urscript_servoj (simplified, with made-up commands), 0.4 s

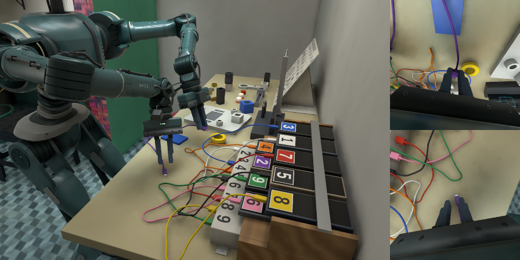R joints 94 25 -111 107 72 -89 142, 444 -138 43, 21 -34 -92, -85 -53 0, 20. L joints 98 29 -110 105 73 -59 58, 496 58 75, 35 -17 -92, 42 91 -1, 15. Torso joints 350. Base. Camera 751 -797 503, -28 85 -45, 95 31 1
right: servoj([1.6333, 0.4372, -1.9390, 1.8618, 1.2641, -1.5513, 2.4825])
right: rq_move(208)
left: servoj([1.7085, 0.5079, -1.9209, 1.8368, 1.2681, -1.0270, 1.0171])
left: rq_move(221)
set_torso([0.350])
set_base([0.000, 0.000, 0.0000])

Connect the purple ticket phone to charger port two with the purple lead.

right: servoj([1.6200, 0.4270, -1.9525, 1.8617, 1.2389, -1.5543, 2.5087])
left: servoj([1.7083, 0.5064, -1.9215, 1.8378, 1.2654, -1.0275, 1.0184])
left: rq_move(255)
set_base([0.000, 0.000, 0.0001])
